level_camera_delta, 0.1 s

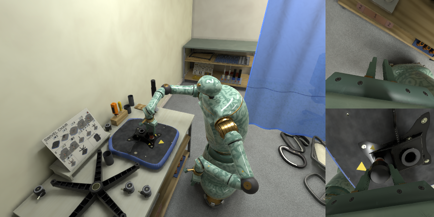R -140 953 1062, 0 100 1, -84 0 54, 51. L 152 1145 732, -22 98 -1, 13 4 99, 18. Base. Camera 1745, -3 57 82, 100 5 0

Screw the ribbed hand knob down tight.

R500500500498556501491 L500500500 B500500500
